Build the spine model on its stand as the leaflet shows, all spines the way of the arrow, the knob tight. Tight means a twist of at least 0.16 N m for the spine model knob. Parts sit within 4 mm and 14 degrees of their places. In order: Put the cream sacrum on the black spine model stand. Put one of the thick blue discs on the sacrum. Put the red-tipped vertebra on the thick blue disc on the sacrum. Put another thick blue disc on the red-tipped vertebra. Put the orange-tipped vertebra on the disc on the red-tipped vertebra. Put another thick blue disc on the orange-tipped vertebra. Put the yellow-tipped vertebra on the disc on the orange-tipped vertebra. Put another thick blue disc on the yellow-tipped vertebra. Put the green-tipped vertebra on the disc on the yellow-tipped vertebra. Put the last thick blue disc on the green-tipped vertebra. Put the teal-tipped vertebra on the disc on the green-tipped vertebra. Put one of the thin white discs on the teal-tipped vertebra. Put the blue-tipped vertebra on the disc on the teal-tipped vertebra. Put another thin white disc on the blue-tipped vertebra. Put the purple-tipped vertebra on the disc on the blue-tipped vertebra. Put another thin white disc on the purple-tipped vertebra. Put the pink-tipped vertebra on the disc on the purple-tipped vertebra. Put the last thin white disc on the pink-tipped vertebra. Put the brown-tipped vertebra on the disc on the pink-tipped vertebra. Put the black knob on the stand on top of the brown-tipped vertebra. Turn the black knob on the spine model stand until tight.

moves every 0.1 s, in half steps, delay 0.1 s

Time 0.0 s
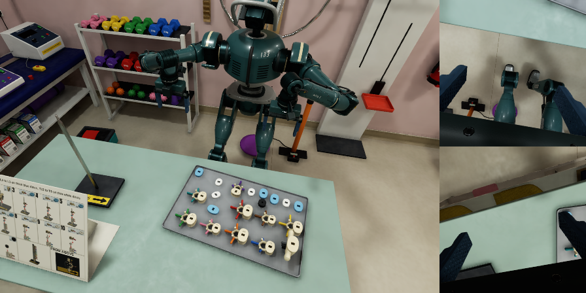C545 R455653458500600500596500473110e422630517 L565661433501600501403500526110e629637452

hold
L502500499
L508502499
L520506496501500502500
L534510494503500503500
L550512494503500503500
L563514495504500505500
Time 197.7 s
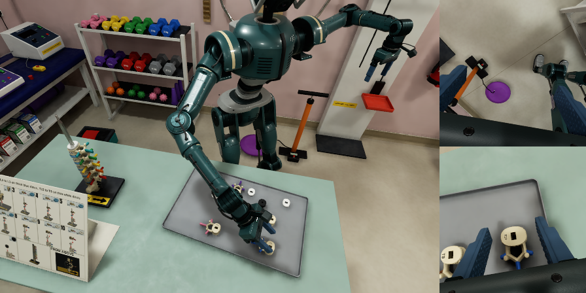C545 R548694334565572475467498406056e471634407 L683636503500600500413500451110e662592574

hold
hold
R500500500500500500500
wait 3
R502500499
R503500501e503516507
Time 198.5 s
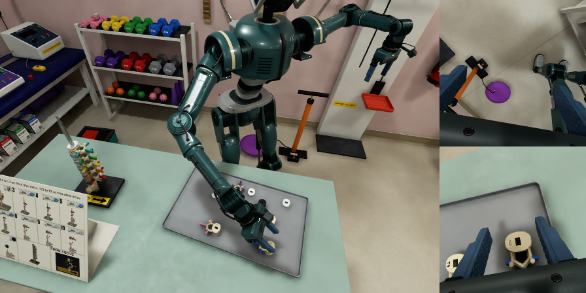C545 R549694334566571475465499406056e472634407 L683636503500600500413500451110e662592574

R501500502500502500500e503526512
R498502501e502524514
R497500497500502500500e501514508
R499500498500502500500e502506504
hold
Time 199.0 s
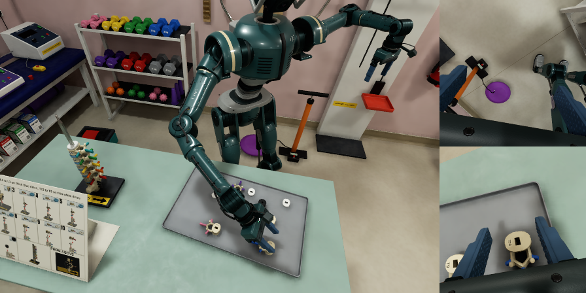C545 R549694334565571474464499407056e472639409 L683636503500600500413500451110e662592574

hold
hold
R500504500500506500500
R500506500500512500500
R498510501500522500500
R497512499500528500500
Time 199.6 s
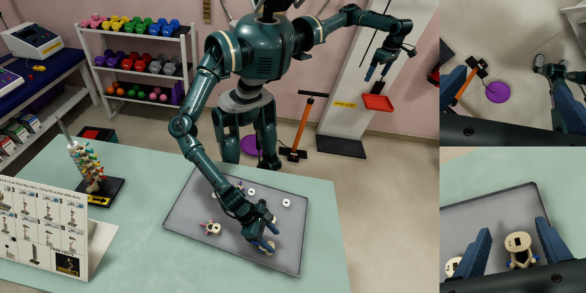C545 R549694333564571470458499409056e471639410 L683636503500600500413500451110e662591574

R499514498500532500500
R504514498500532500500
R518510501499524498500e514544522
R509516501499518498500e531586548
R487530499501516502500e533586553
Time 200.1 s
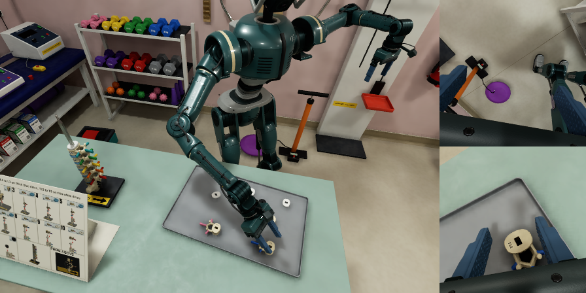C545 R551698334555570455437499422056e473647415 L683636503500600500413500451110e662592574

R481536497501510502500e527556538
R493532499500504500500e522532521
R500530500e518520512
R500522500e512512508
hold
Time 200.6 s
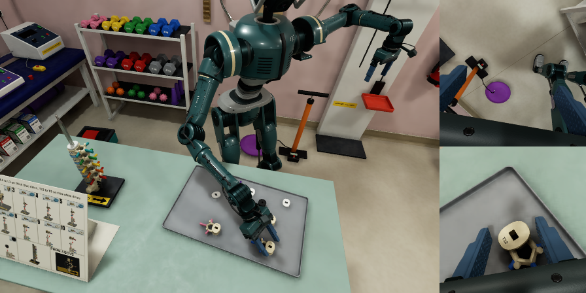C545 R548706333552571452432500427056e478657421 L684636503500600500413500451110e662592574

hold
R500500500500500500493
hold
R500500500500500500493
hold
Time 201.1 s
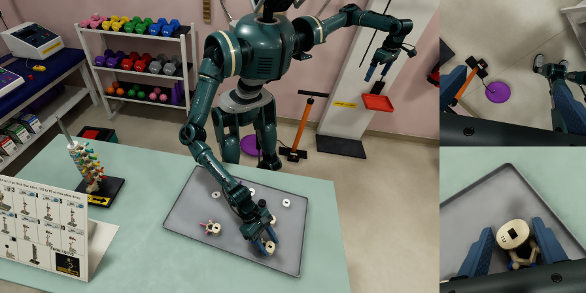C545 R548707333552571452432500427049e478657421 L683636503500600500413500451110e662591574

R500500500500500500493
hold
R500500500500500500493
R500488500
R500472500500500500493e502506506
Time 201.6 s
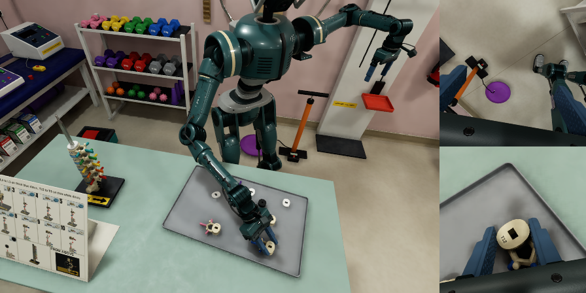C545 R548706334552571452432500427040e478657421 L683636503500600500413500451110e662591574

R499456498500500500504e508512509
R502446499e514516512
R502444499e515514509
R500452500e514512507
R500470500e510508504
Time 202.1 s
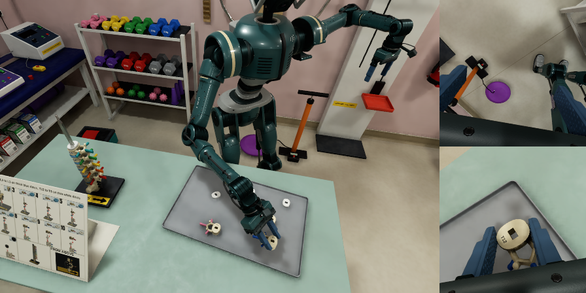C545 R548693333552571452432500426040e481660424 L684636503500600500413500451110e662592574

Re505502502
hold
R500500500
hold
R495496504500496500500
R488490507500490500500
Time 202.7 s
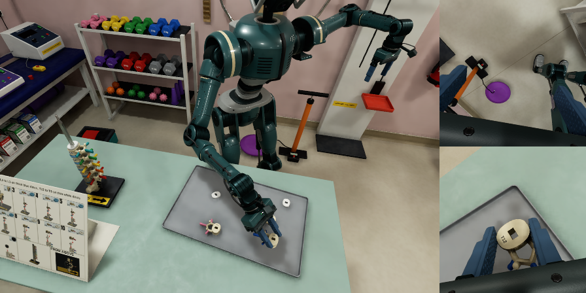C545 R548692333552571452432500426040e481660424 L684636503500600500413500451110e662592574

R477480516499480498500
R465470526499468498500
R452458536499456498500
R438448544500448500500
R427440553500442500500
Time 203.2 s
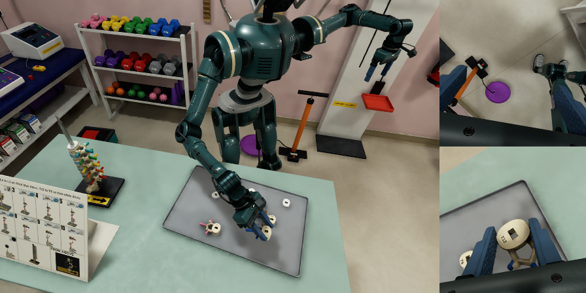C545 R540684340563570467454500411040e469654424 L683636503500600500413500451110e662592574

R420434558500440500500
R415434560501442502500
R412434559502444504500
R411436557502446504500
R409436556502448504500
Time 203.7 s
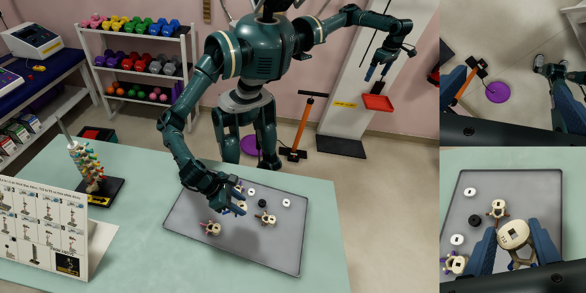C545 R519667355570571502503499400040e455642423 L683636503500600500413500451110e662592574

R406436555500450506500
R406438555499450507500e452426501
R405438553499452507500e441398505
R403438554499452507500e442384512
R401440553498454505500e453384513
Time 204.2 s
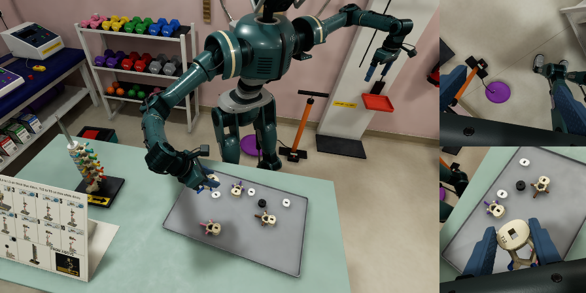C545 R495650369559575530546499411040e442620425 L683636503500600500413500451110e662592574

R399440549498454505500e467400519
R404444545498456505500
R411450542498460505500
R417454540497462503500e489396524
R411450540497458503500e500372526
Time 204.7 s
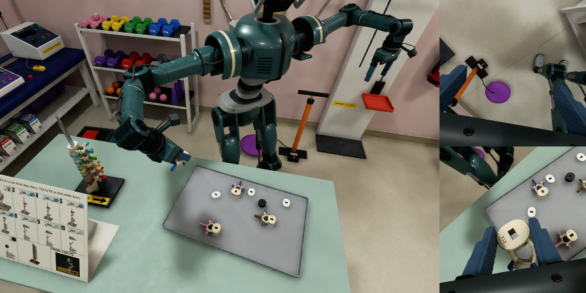C545 R471636381541578547576499435040e436595430 L683636503500600500413500451110e662592574

R404446541495454504500e516368522
R395444540495450504500e526376521
R393444539496448502500e534394518
R391446535498446501500e537414515
R390450533498444501500e534432514
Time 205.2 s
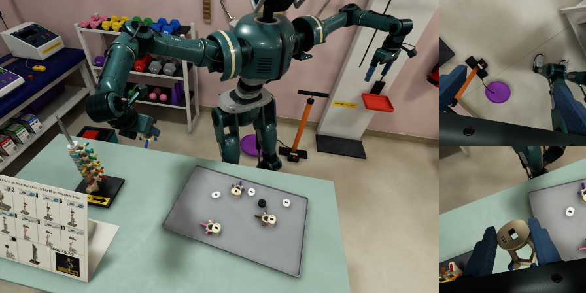C545 R445622392516581557596499473040e442566435 L683636503500600500413500451110e662591574

R389452530499442503500e535440511
R386456524501440502500e535450507
R390460518503438501500e533458501
R398468511503438503500e519474505
R403474502506438504500e506488508
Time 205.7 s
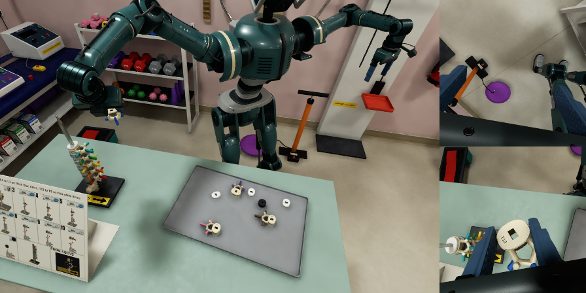C545 R419611398489581557598500520040e449555437 L684636503500600500413500451110e662592574

R409482495509438505500
R417490489509440507500
R426496484508442509500
R437500479508446509500
R451504477507454510500
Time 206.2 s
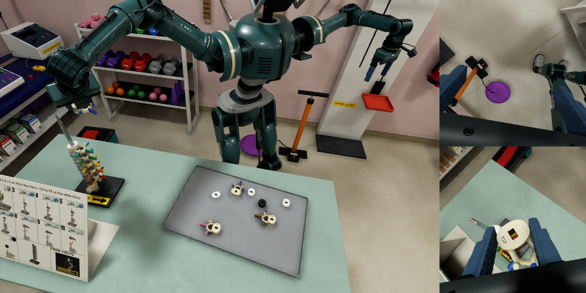C545 R395605397453575547571500571040e449553440 L683636503500600500413500451110e662591574

R466506482506468508500
R479502487502480506500
R491502493501490502500
hold
hold
